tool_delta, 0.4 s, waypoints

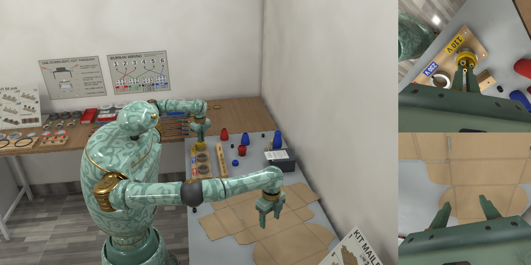R 213 935 928, 0 100 0, 81 0 58, 66. L -49 963 1605, 0 100 0, 80 0 60, 9. Base. Camera 1045, -3 49 87, 100 6 0

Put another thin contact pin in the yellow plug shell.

R500500500 L500500501500500500556 B500500500
